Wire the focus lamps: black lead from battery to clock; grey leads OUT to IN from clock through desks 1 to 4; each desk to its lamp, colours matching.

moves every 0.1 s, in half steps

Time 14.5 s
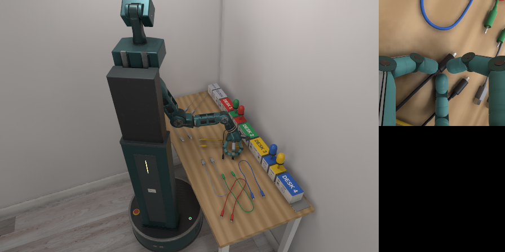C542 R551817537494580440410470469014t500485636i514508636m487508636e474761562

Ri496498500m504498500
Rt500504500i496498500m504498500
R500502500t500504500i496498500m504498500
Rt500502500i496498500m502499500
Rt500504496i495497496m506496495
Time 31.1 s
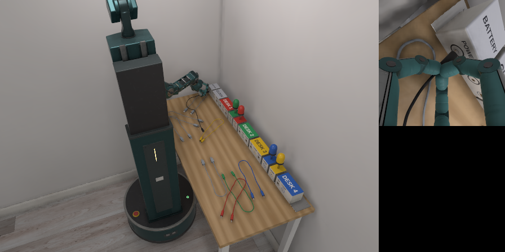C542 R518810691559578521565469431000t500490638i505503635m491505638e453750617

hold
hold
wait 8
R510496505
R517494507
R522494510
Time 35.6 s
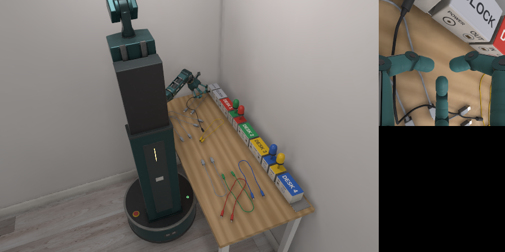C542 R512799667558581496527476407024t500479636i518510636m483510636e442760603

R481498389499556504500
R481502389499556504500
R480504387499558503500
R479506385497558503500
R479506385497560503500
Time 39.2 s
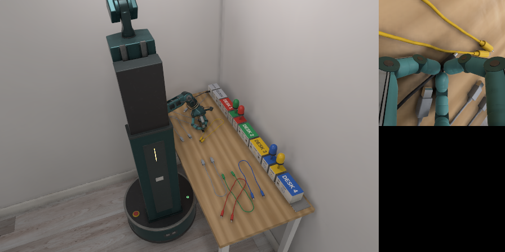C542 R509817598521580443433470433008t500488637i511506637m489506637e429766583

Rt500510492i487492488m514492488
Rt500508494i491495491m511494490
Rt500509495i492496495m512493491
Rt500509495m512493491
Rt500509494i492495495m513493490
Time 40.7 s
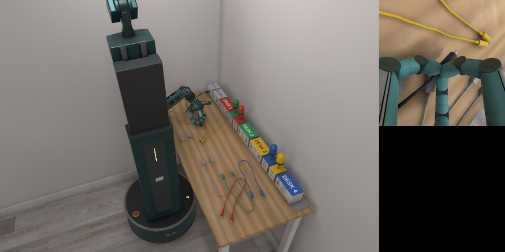C542 R506811606521580443432470433001t500490637i505503633m491505637e430766586

R499468503t500516487i484491485m521488480
R501480502t500517487
hold
Rm521488479
hold
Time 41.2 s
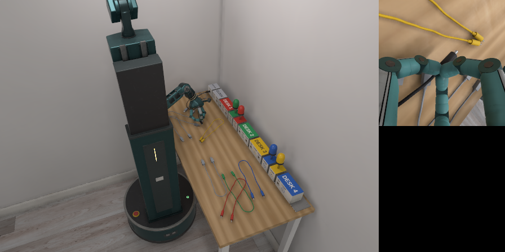C542 R506806606521580443432470433000t500490637i505503634m491505637e431766586

hold
hold
hold
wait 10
R497496505503492501500
R495494512505482503500
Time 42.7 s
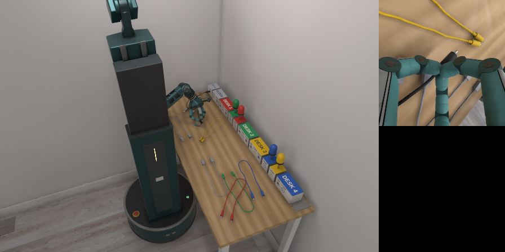C542 R505806607522580445435470430000t500490637i505503634m491505637e431766586

R494496521506470504500
R493498532508462506500
R487500544511454507500
R484502556511448509500t500519484i481489481m524486475
R483502564511442507500t500521482i479488478m526485472
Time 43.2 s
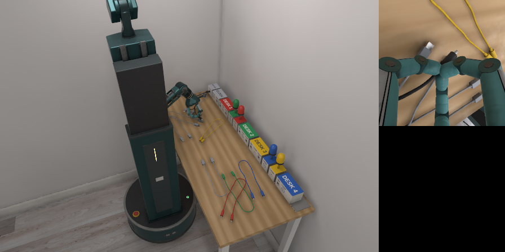C542 R503806618536586463469474409000t500490637i505503634m491505637e427766583

R483500571511442503500t500522480i478487475m527484469
R483498577509442501500m528484468
R487496584506442498500i477487475
R497496589500442494500
R506496590497444490500t500523480
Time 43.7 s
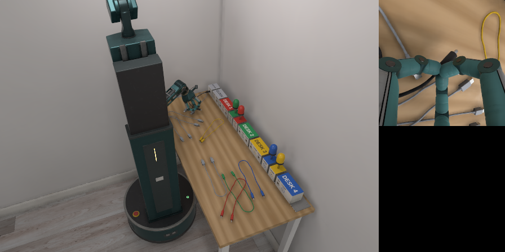C542 R501805640550586489519477405000t500490637i504503634m491505638e428766584

R518494589496448487500t500523479
R526494586497450484500i477487474
R532500580499450484500m528484467
R534510573499454485500
R532520561502460487500
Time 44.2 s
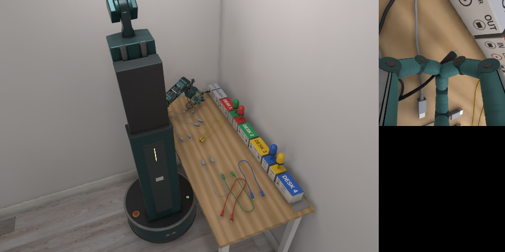C542 R508806662561578512554470422000t500490637i504503634m491505638e436764594

R529524550503468489500
R522520535501476491500
R516512524499482492500
R508506512501490496500t500522480i478487476m527485469
Rt500519484i481489481m524486475
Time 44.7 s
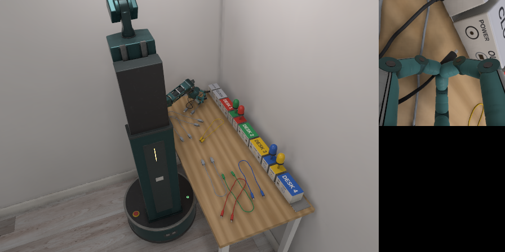C542 R513810670563574523564466431000t500490637i504503634m491505638e441762598

Rt500518486i483490484m522487478
hold
Rt500518485i483490483
hold
R500500500
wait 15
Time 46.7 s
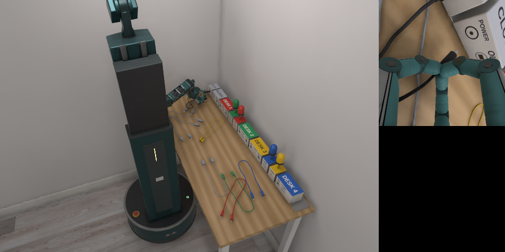C542 R513809670563574523564466431000t500490638i505503635m491505638e441762598

R514500506
R530500514499500503500
R539500517
R541500516499500503500
R533500512
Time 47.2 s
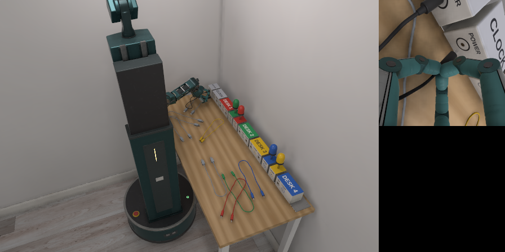C542 R521810673562575522565467431000t500490638i505503635m491505638e447758603

R524498509
R516500505
R514498504
R509500503
Rt500519484i481489481m523486476
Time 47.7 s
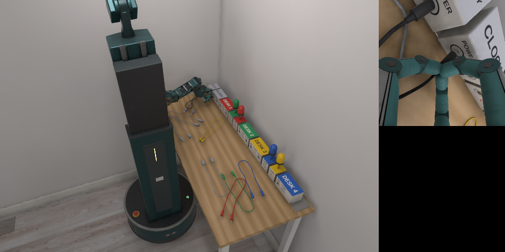C542 R524810674562575522565467432000t500490638i505503635m491505638e451756605

Rt500521482i479488478m526485472
Rt500523479i477487474m527484468
Rt500524478i476486473m528484466
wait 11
R512496505
R517494507
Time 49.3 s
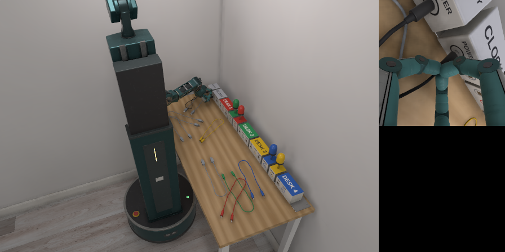C542 R524810674561576522565467432000t500490638i504503635m491505638e451756605

R523492507
R528490510
R533490510
R533490512
hold
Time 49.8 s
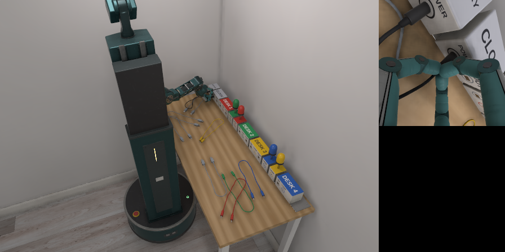C542 R526810675560577522566467432000t500490638i504502634m491505638e454754607

hold
R521490508
R514494506
R505496503
R500500500
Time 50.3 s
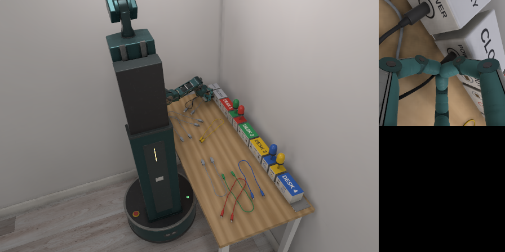C542 R526810675562576522565467432000t500490638i504502635m491505638e453755606

R500500500
hold
hold
R498500501t500522480i479488476m526485470
Rt500512489i489494489m516491484
Rt500500496i503502499m502499495
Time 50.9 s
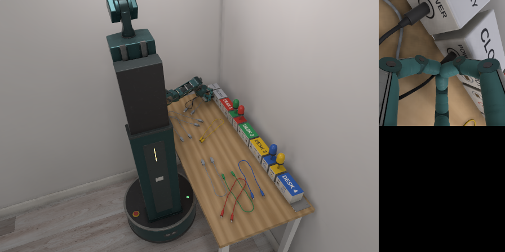C542 R526810675562575522565467431000t500490638i504503635m491505638e452755606

Rt500495499i509505502m496502498
Rt500494499m495503498
hold
R499500498t500498500
Rm500500501
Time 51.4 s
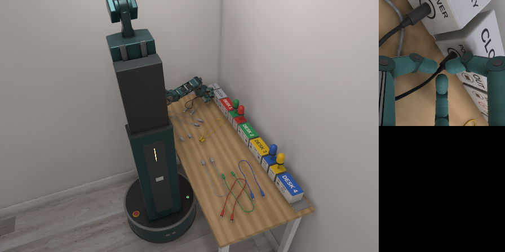C542 R525809675562575522565467431014t500484636i513507636m486508636e452755606

R501498497t500495500i505503500m496502500
R499492498m496502500
R495484497t500496500m496502500
R491474499
R490472501497492499500
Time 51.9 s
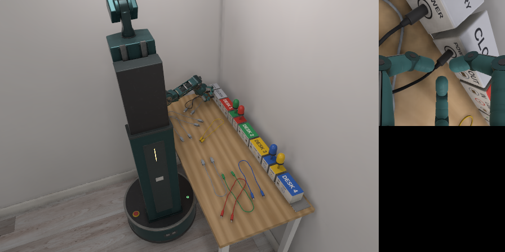C542 R525806674562575522565467431024t500480636i517510636m483510636e451756605

R489476506492480494500
R488480514486468488500
R484478522481456485500
R482474529477450482500
R484474535477446480500
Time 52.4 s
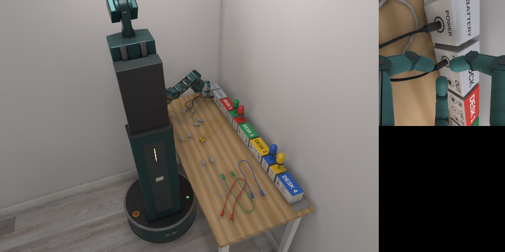C542 R520799680561572533579450464024t500479636i518510636m482510636e452755608

R486476536477444480500
R490480535477444480500
R493484532478444478500
R496488527480444477500
R497494522481444479500
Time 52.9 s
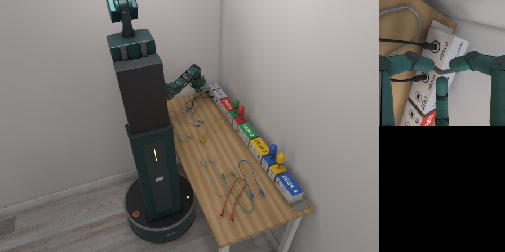C542 R518795688554568549572432516024t500479636i518510636m482510636e454751614

R499496521482446478500
R498498520482446478500
R497498518482446478500
R497496516482444478500
R496494514480444477500
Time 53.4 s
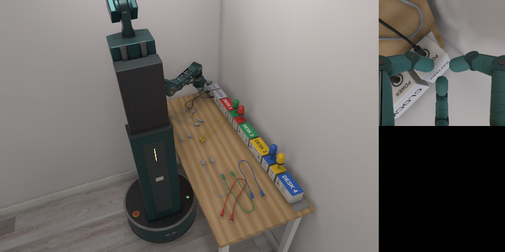C542 R517794693539568562539427556024t500479636i518510636m482510636e457747618

R495488516480446477500
R493484517480446477500
R493480517477446476500
R492478515476446476500
R492476515476450478500
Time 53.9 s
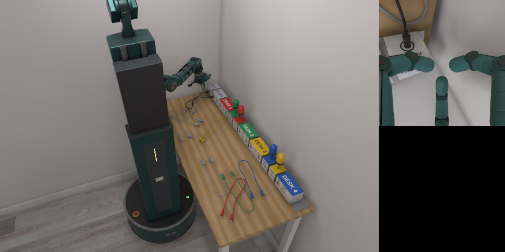C542 R515790698523574563491437577024t500479636i518510636m482510636e458743624

R491480511477456482500
R492486507479466488500
R492490502482474491500
R496494501490482495500
R497498499
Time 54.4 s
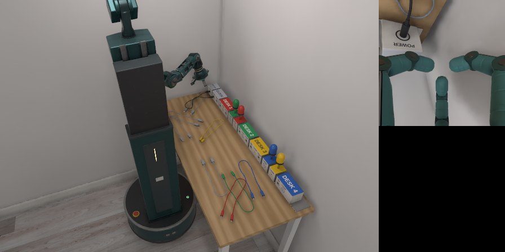C542 R513787699515581556466451580024t500479636i518510636m482510636e459739628

hold
hold
hold
R500506500
R500518500e500518500
R500534500e500536500
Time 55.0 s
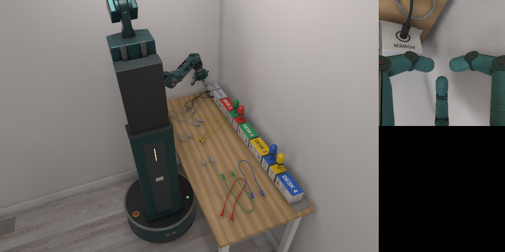C542 R513789699514581557466451580024t500479636i518510636m482510636e459740628

R500544500e500546500
R500540500e500544500
R500528500e500532500
hold
hold
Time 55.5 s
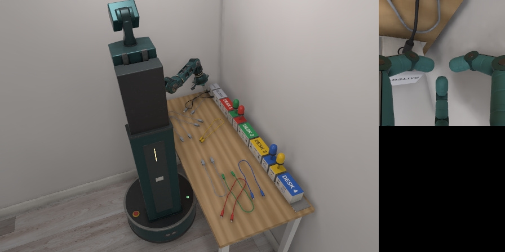C542 R513797699514581556466451580024t500479636i518510636m482510636e459749628

hold
hold
R497500499495492497500
R493500498488482495500
R487498494480472496500
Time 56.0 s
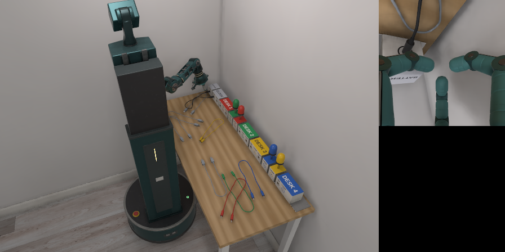C542 R513797698512583554460454579024t500479636i518510636m482510636e459748629

R484500488474464498500
R480506477469458502500
R474512466464454505500
R470514453463452508500
R469514445461452509500
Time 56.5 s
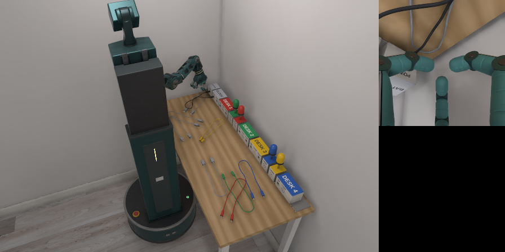C542 R506799690494595530432474569024t500479636i518510636m482510636e459745632

R471514436459454511500
R473510431460454513500
R477510428461454515500
R479512429461454517500
R482512432463454521500
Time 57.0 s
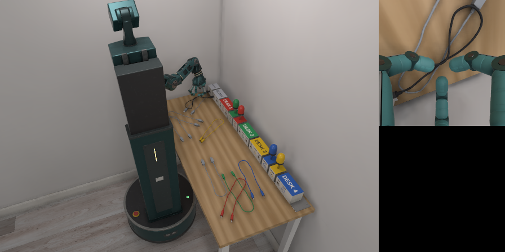C542 R499802671478597489411485542024t500479636i518510636m482510636e458746631

R486510437463454522500
R491506446468458523500
R492502456474464523500
R495498466481472519500
R496498474487480513500
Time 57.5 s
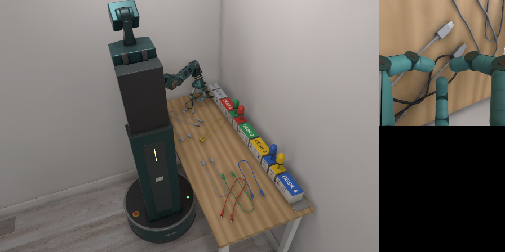C542 R496803657470584455405474515024t500479636i518510636m482510636e459745632

R498498486494490506500
hold
hold
R500500500500500500500
R499502498
R498508486498500501500
